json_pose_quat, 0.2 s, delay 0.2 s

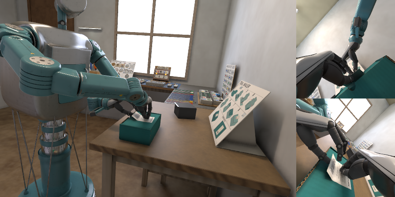R 543 -10 884, 5 31 -95, 15 94 32, 0, tips 14 49 122, 22 51 126, 5 50 124. L 486 -8 901, 88 2 -47, -47 -1 -88, 19, tips 16 -29 125, 21 -62 125, 4 -63 125. Base. Camera 746 -730 1152, -26 94 -23, 96 28 8
{"right": {"position": [0.543, -0.010, 0.884], "rotation": [0.013, 0.077, 0.984, 0.159], "gripper": 0.000, "thumb": [0.014, 0.049, 0.122], "index": [0.022, 0.051, 0.126], "middle": [0.005, 0.050, 0.124]}, "left": {"position": [0.486, -0.008, 0.901], "rotation": [0.368, -0.614, 0.599, -0.358], "gripper": 0.019, "thumb": [0.016, -0.029, 0.125], "index": [0.021, -0.062, 0.125], "middle": [0.004, -0.063, 0.125]}, "base": [0.000, 0.000, 0.000]}

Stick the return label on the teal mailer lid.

{"right": {"position": [0.543, -0.010, 0.878], "rotation": [0.012, 0.077, 0.985, 0.157], "thumb": [0.019, 0.071, 0.111], "index": [0.019, 0.031, 0.115], "middle": [0.005, 0.041, 0.120]}, "left": {"position": [0.476, -0.009, 0.903], "rotation": [0.367, -0.614, 0.599, -0.359], "gripper": 0.014, "thumb": [0.015, -0.034, 0.123], "index": [0.021, -0.063, 0.125], "middle": [0.004, -0.063, 0.124]}}
